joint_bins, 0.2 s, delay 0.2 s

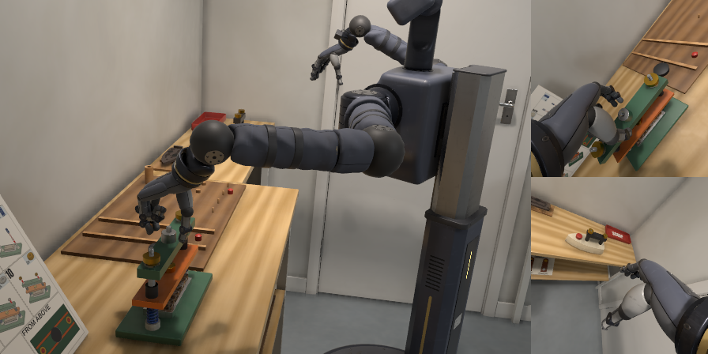R joints 90 66 -62 107 -105 88 -142, 539 -324 279, 0 0 -100, 100 1 0, 96, tips 15 -12 123, 21 106 124, 4 106 125, -13 107 122, -28 104 102. L joints 88 129 -84 74 117 -69 -49, 147 760 164, 1 0 -100, -99 -17 -1, 54, tips 15 -13 124, 24 -82 125, 6 -82 125, -10 -40 66, -22 -39 59. Torso joints 673. Base. Camera -587 1397 621, 59 -74 -33, -77 -64 6

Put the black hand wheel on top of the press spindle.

128 128 128 128 128 128 128 255 128 128 128 128 128 128 128 128 128 128 128 128 128 128 128 114 128 152 131 125 119 143 189 128 128 128 128 128 128 128 128 128 128 128 128 128 128 128 128 128 128 128
